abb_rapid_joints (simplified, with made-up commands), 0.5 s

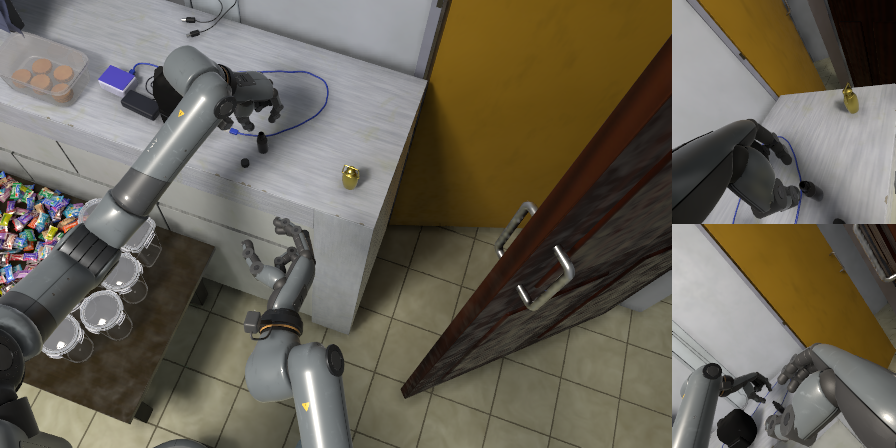R joints 66 24 -61 93 -145 22 -63, 493 288 1036, -18 96 -21, 98 18 -1, 42, tips 17 18 124, 26 76 124, 6 75 124, -13 40 67. L joints 26 41 23 82 33 -83 -7, 594 579 922, 1 0 -100, -98 -18 -1, 16, tips 17 -24 123, 26 -69 125, 6 -44 75, -13 -41 67. Torso joints 598. Camera 393 -96 1904, 22 37 -90, 90 -43 4
T_ROB_R: MoveAbsJ [65.8,24.0,-60.5,92.8,-144.8,22.1,-62.6], v10, fine, tool0;
T_ROB_R: g_MoveTo 41.7;
T_ROB_R: Set_thumb [17.1,17.5,123.5];
T_ROB_R: Set_index [26.2,76.1,124.4];
T_ROB_R: Set_middle [5.6,75.5,124.1];
T_ROB_R: Set_ring [-13.1,40.3,66.9];
T_ROB_L: MoveAbsJ [25.6,40.7,22.7,81.6,33.2,-83.5,-6.5], v10, fine, tool0;
T_ROB_L: g_MoveTo 15.8;
T_ROB_L: Set_thumb [17.0,-23.9,123.5];
T_ROB_L: Set_index [25.5,-68.8,124.7];
T_ROB_L: Set_middle [5.6,-43.5,75.1];
T_ROB_L: Set_ring [-13.1,-40.5,67.0];
Set_torso [598.3];

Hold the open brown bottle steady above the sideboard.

T_ROB_R: MoveAbsJ [65.8,24.0,-60.5,92.8,-144.9,22.1,-62.6], v10, fine, tool0;
T_ROB_R: g_MoveTo 42.2;
T_ROB_R: Set_thumb [17.1,17.2,123.6];
T_ROB_R: Set_index [26.0,75.9,124.3];
T_ROB_R: Set_middle [5.6,75.7,124.2];
T_ROB_R: Set_ring [-13.1,40.3,67.1];
T_ROB_L: MoveAbsJ [23.4,39.2,22.2,80.5,32.9,-80.3,-7.9], v80, fine, tool0;
T_ROB_L: g_MoveTo 10.9;
T_ROB_L: Set_thumb [17.0,-27.9,123.0];
T_ROB_L: Set_index [25.3,-64.6,124.4];
T_ROB_L: Set_middle [5.6,-43.3,74.6];
T_ROB_L: Set_ring [-13.1,-40.5,66.1];
